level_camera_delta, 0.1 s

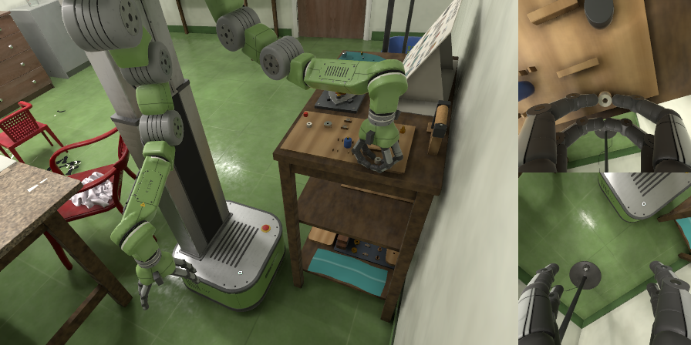R -360 793 431, 0 100 0, 90 0 44, 126, tips 18 -74 147, 18 74 147, -18 74 147, -18 -74 147. L 235 613 653, 0 100 0, 69 0 -73, 17, tips 18 17 131, 18 -16 130, -18 -8 131, -18 7 131. Base. Camera 1483, -9 67 73, 99 14 0

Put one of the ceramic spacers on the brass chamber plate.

R500500500t500500500i500500500m500500500r500500500 L500500500500500500493t500495498i500505498m500504497r500496497 B500500500
